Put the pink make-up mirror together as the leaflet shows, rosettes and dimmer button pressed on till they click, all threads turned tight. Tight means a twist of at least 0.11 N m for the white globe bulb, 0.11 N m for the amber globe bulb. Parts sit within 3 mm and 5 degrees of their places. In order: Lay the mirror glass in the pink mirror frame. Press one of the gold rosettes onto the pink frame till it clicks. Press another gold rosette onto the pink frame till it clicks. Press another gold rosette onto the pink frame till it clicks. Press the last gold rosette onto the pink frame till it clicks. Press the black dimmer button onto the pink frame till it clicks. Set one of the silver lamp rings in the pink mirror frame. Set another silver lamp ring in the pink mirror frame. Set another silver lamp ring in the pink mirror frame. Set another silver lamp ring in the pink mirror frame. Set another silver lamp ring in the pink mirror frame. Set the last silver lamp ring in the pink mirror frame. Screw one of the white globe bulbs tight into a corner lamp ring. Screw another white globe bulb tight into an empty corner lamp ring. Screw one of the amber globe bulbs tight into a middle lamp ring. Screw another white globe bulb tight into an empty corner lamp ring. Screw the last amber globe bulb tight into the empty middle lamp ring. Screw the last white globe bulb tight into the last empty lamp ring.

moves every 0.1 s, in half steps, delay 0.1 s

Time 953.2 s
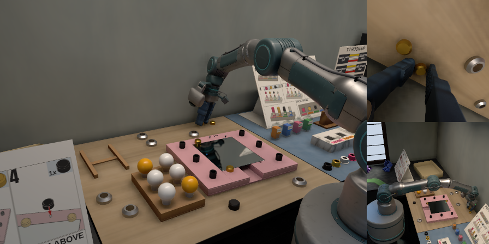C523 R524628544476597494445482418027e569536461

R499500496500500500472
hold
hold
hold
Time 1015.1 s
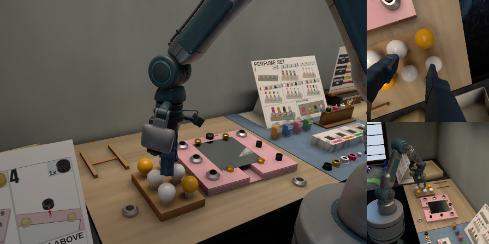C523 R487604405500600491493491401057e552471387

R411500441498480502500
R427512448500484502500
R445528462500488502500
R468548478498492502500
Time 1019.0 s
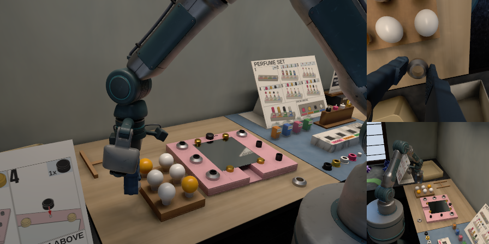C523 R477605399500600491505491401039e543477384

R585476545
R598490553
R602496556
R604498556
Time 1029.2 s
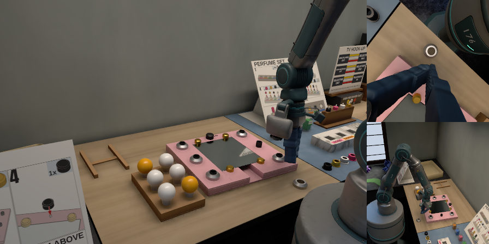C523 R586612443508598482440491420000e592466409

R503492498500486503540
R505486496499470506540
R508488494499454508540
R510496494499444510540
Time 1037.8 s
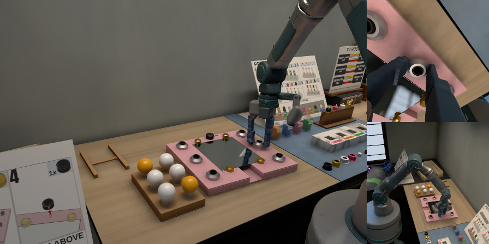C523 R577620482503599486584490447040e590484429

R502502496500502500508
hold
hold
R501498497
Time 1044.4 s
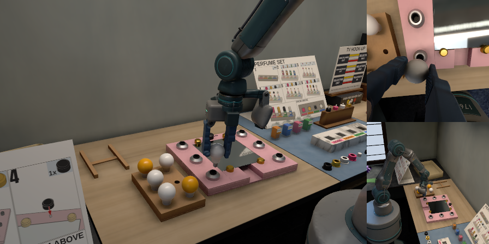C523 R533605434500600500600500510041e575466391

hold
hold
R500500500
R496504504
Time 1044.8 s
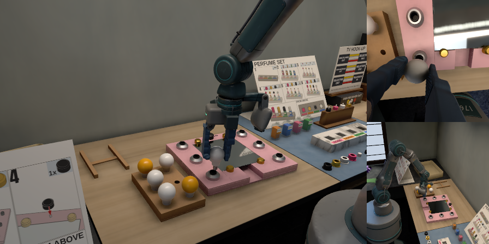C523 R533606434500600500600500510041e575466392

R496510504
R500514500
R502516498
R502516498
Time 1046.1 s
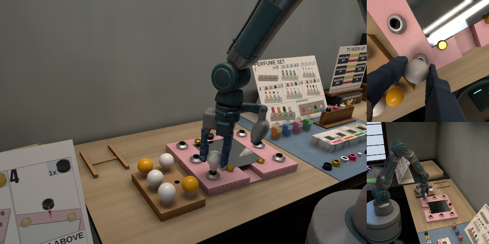C523 R531610432500600501585501447041e572467392

R485502484496628501500
R482502488496626502500
R481502493497626501500
R480502497498628502500
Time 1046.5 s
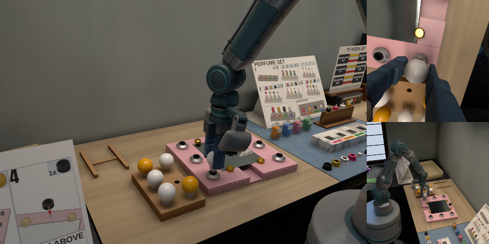C523 R527610429500600501511501401041e569468391

R480502504498628502500
R481502508498628502500
R485502514499628503500
R488502517500628503500
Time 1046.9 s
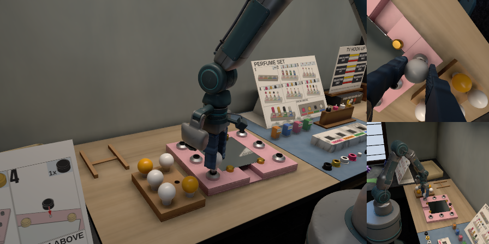C523 R523610431501600501429501429041e567470393

R492502519499626502500
R499502521499626502500
R503502523501628502500
R508502522502628502500
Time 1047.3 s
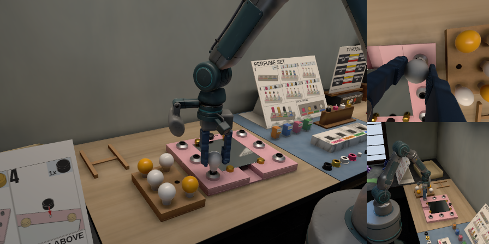C523 R522610435501600499401501511041e566471396

R513502522502628502500
R518502518503628501500
R521502514503628500500
R524502509503626500500
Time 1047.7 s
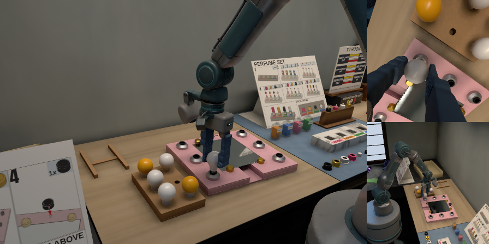C523 R524610439500600499456501590041e567471397

R527502504503626499500
R527502498500628498500
R526502494500620498513
R517502494502578498500
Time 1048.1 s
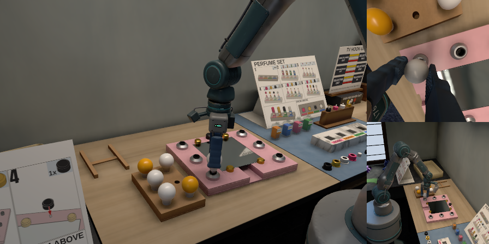C523 R528610439499600499532501595041e570470397

R510502498
hold
R500496500500492500500
R493496504500450500500
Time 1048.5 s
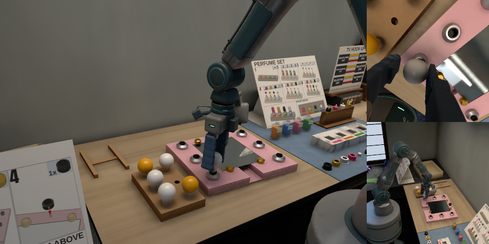C523 R530611439500600500553500585054e570470397

R486496511500404500500
R479498507500380500500
R475498500500374500500
R476498490500374502500
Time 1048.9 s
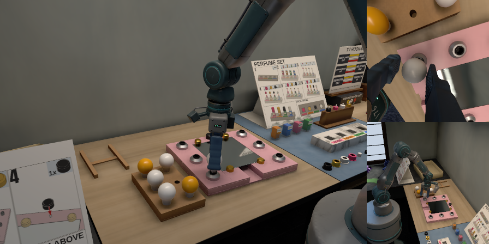C523 R526611441501600500490500600054e568471398

R478498487500374502500
R482498483501374503500
R484496478502374501500
R491496474500374500500
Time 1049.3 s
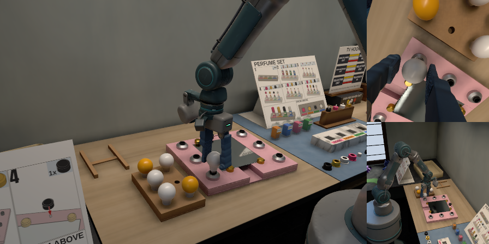C523 R522611438500600500416500554054e566472396

R497498472500374500500
R504498472498374500500
R510498472500374502500
R516498475500374502500
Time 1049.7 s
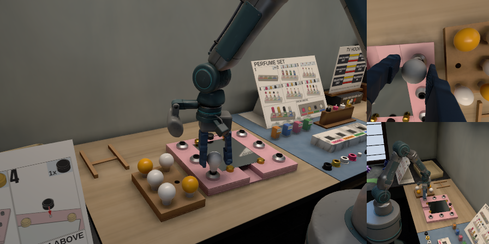C523 R521611432500600500409500458054e566470394

R522498477500374500500
R525496484500374500500
R527498488500374500500
R529498495500374500500
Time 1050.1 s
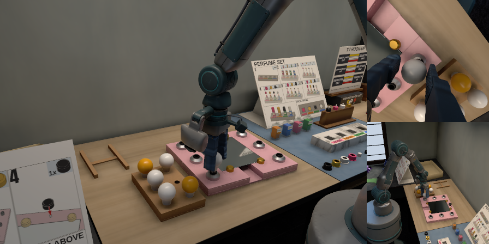C523 R525611428500600500476500403054e568469392

R529498501500374500500
R528496508500374500500
R528498512500374498500
R523498517501374498500
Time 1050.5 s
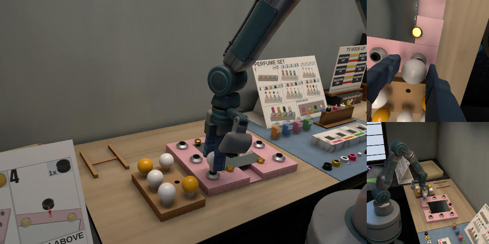C523 R530611429499600500552500414054e571468392

R518498519501378498500
R508498516500404500500
R502498512500434500480
R498498507500466500500
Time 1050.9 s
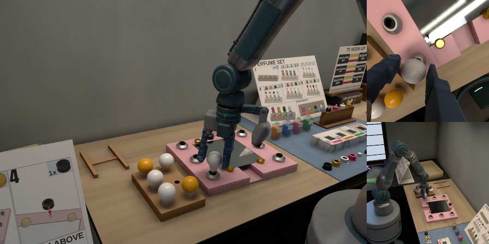C523 R533611433500600499598500478054e572468394

hold
hold
hold
hold
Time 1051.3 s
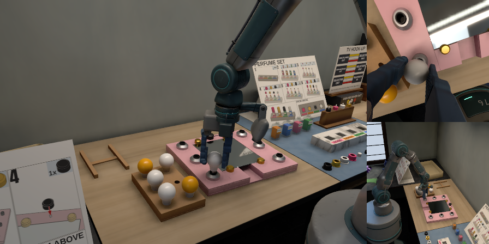C523 R532611433500600499599500484041e571468394

hold
R504498499502500500490
hold
hold
R504498499500502500500
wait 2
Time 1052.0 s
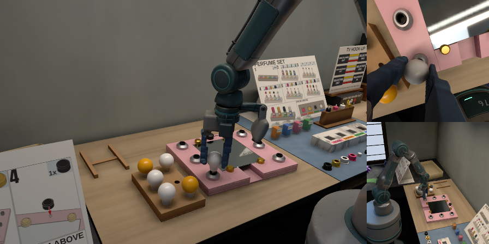C523 R532611433500600500599500484041e571468394

R500498490500550500500
R497498480500600500500
R492498479500628500500
R488498482498628501500
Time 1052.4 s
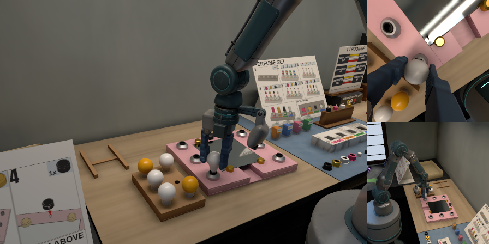C523 R531611431501600501575500434041e571468393

R484498485497626503500
R481498489498626503500
R480498496499626502500
R480498500500626502500
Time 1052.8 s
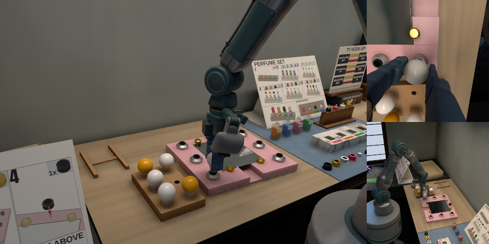C523 R527611429501600501495501400040e568469392

R480498505500626502500
R482498509499628502500
R485498515499628503500
R487498519501626502500
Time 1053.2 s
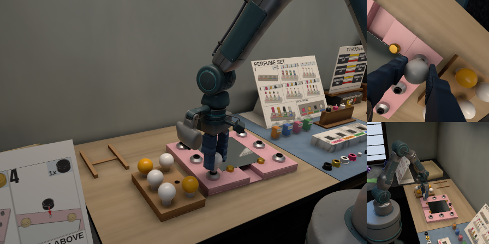C523 R523611431501600500419501442040e566470394

R492498521502626501500
R499498523501626503500
R504498523502626500500
R509498524502626500500
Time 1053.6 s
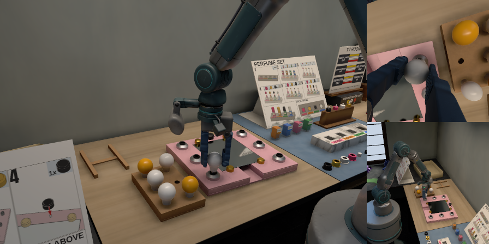C523 R522611436501600499404501527040e566472396

R514496521502626499500
R517496518502624499500
R522496513501624499500
R525496510501626498500
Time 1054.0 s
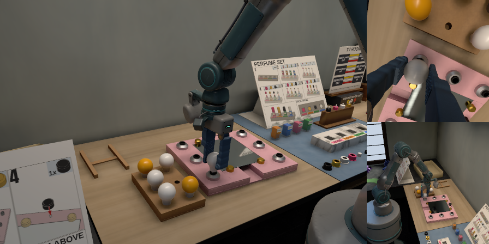C523 R525611439499600499461501592040e567472398

R526498505501626498500
R524496500500616498513
R518496499500576498500
hold
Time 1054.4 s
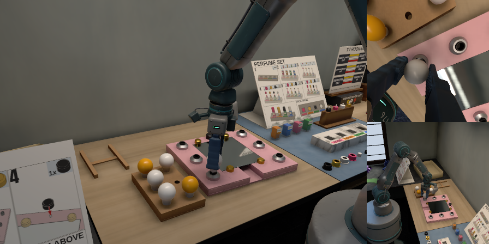C523 R529611440499600500536500593048e570470398

R504498499499504498500
R499498498499490498500
R493498503500450500500
R483498507502404499500
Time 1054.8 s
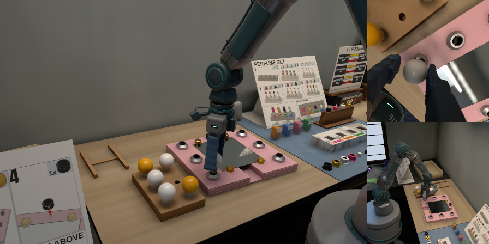C523 R528611440500600500526500597054e569471398

R478498502502378499500
R476498495500374500500
R478498486500374502500
R479496483499374502500
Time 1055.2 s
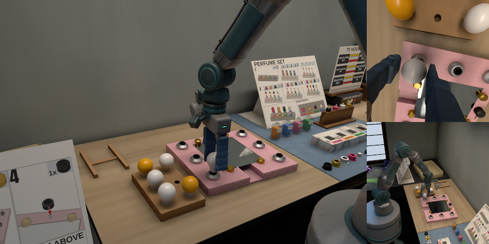C523 R523611439500600500442500582054e566472398

R485496477502374501500
R490498474501374501500
R496498472500374500500
R502496472498374501500
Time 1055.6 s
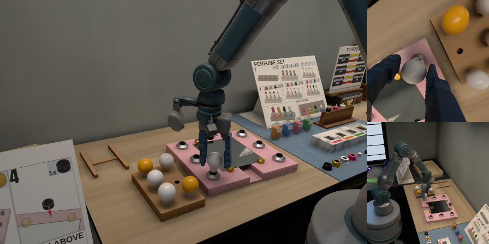C523 R521611435500600501400500506054e565472395

R508498473498374500500
R516498474500374502500
R520498478500374500500
R523496482500374500500
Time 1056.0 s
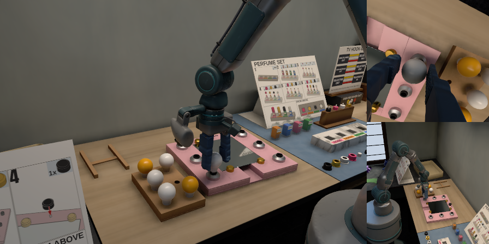C523 R523611429500600500442501419054e566470393

R526498487500374500500
R528498493500374500500
R531498499500374500500
R528498506500374500500
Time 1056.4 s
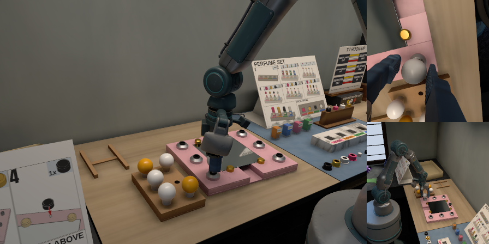C523 R529611428500600500527500404054e569468392

R527498510500374500500
R524498516500374500500
R520496521501374498500
R515498522501378499500
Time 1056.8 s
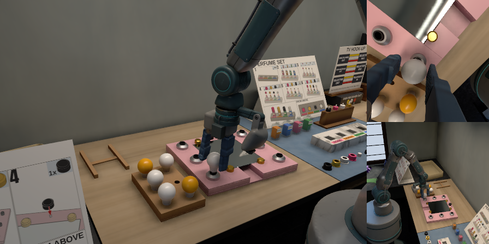C523 R533611432500600500592500461054e571468393

R505498518502402499500
R500498513500434500480
R497496506500468500500
hold
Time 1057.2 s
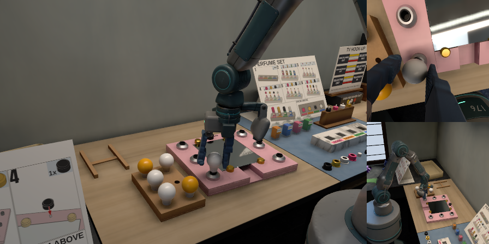C523 R532611434500600499600500500041e571469395

R502498500502498500500
R504498498502508502500
R502498490500550500500
R500498482500596500490
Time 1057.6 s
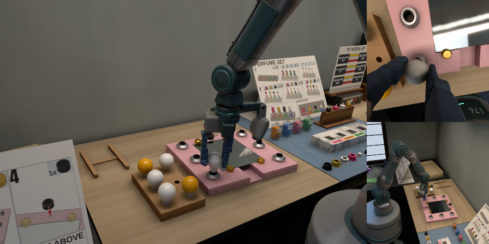C523 R532611434500600500599500489041e571468395

R494498479500622500500
R489498478498626501500
R484498482497626502500
R480498485497626503500
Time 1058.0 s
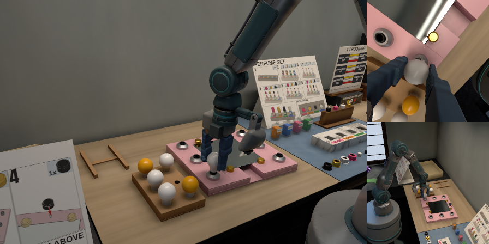C523 R529611430500600501545500411041e570468393

R479498491499626502500
R478498496499626502500
R478498501498626502500
R478498506498626502500
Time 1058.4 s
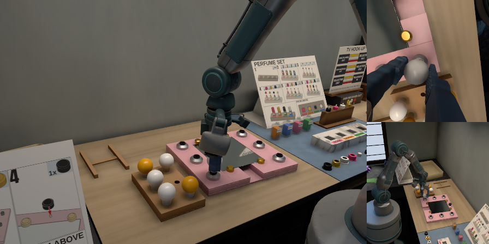C523 R525612429501600500469501405041e567469393

R481498513499626503500
R484498516499626503500
R488498520500626503500
R493498522501626503500
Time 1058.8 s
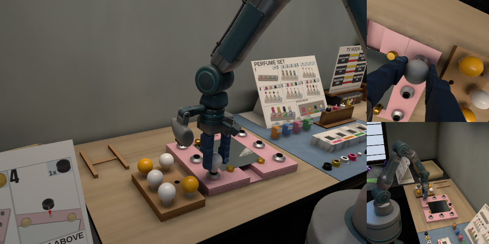C523 R522612432501600499406501465041e565471395

R498498523501626503500
R503498525502626500500
R508498523502626500500
R513498521503626501500
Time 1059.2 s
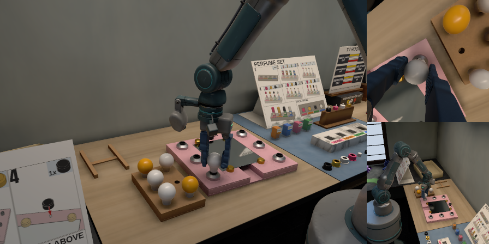C523 R522612437500600499414501552041e566472397

R517498517503626501500
R522498515501626499500
R525498509501626498500
R524498505501618498500
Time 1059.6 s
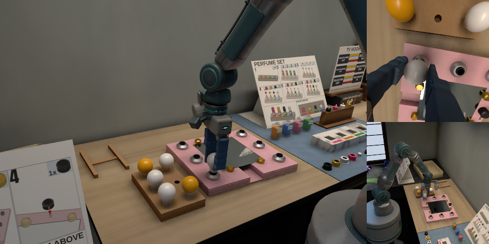C523 R527612439499600499498501600041e568472398

R516498502502576498500
R508496501502530498500
hold
hold
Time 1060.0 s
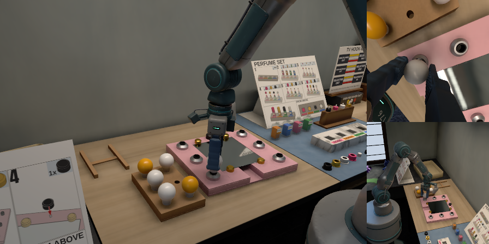C523 R528612439500600500521500598040e568471398

R502496502500498500513
hold
hold
hold
R504498499
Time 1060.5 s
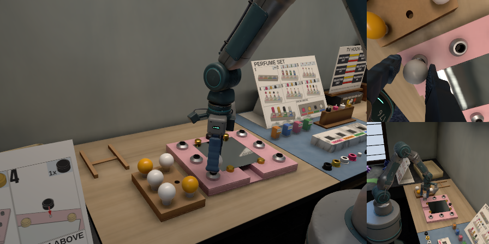C523 R528612440500600500521500598054e568471398

hold
R502498498500492500500
R492498502500450500500
R482498503500404502500
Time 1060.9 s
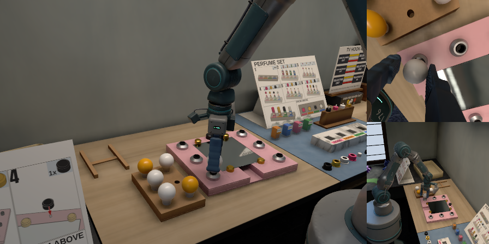C523 R527612440500600500498501600054e568471398

R476498500500378502500
R477498491502374500500
R479498482502374501500
R484496477502374501500
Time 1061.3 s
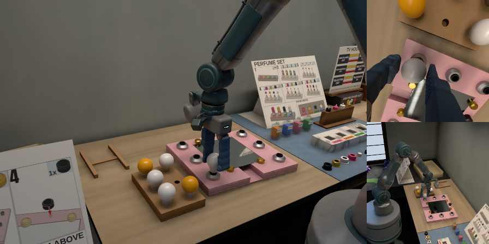C523 R523612439501600500428500570054e565472398

R489496474499374501500
R495498473498374501500
R501498472498374501500
R507498473500374502500
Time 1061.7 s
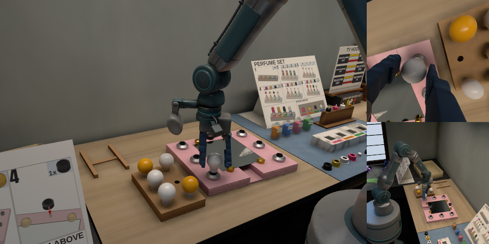C523 R521612433501600500403500476054e565472395

R513496475500374502500
R519498477500374500500
R522498481500374500500
R526498486500374500500
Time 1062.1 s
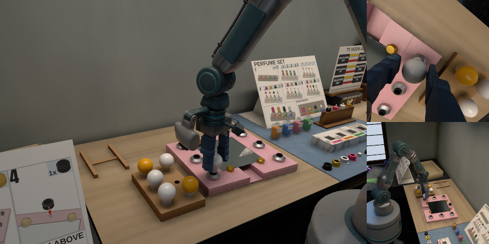C523 R524612429500600500458500409054e567470393

R528496492500374500500
R531498498500374500500
R529498505500374500500
R527498509500374500500
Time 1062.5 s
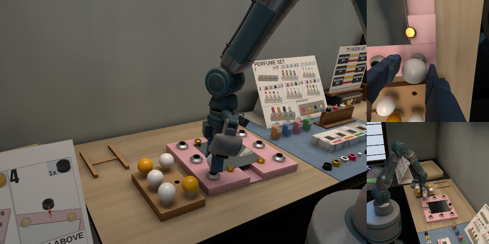C523 R529612429500600500534500406054e569468392

R524498515500374500500
R521498518500380500500
R511498517501404499500
R501496513502434499480
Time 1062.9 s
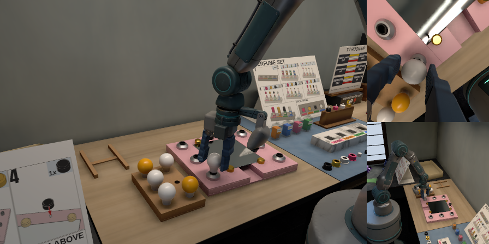C523 R533612432500600500594500465054e571468394

R499496507502466499500
R501498502
hold
R501498498500510500500
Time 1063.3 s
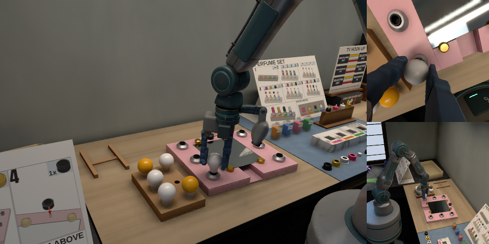C523 R532612433500600500597500475042e571469395

R497498490500550500500
R493498483500594500500
R488498481501618502500
R484498484499624503500
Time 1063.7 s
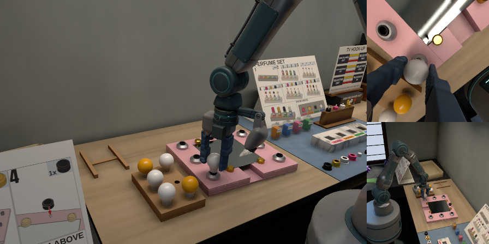C523 R531612430501600501569500428042e570468393

R481498488499624501500
R479498492499624502500
R477498499499624504500
R477498504500624504500
